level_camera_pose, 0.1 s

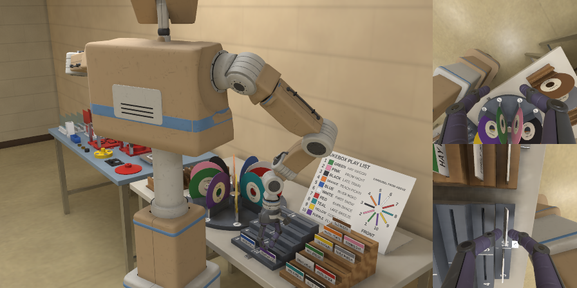R 176 810 1341, -3 100 -2, -81 -3 -59, 9, tips 0 -13 146, 0 13 146. L -363 569 1788, 0 100 -6, -3 6 100, 52, tips 0 34 146, 0 -34 146. Base. Camera 880, 0 31 95, 100 1 0
R544703585497600498419497441009t500500500i500500500 L409642697500600494497506600052t500500500i500500500 B500500500

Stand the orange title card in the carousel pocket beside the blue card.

R552697585499600499419498441019t500495500i500505500 Li500501500
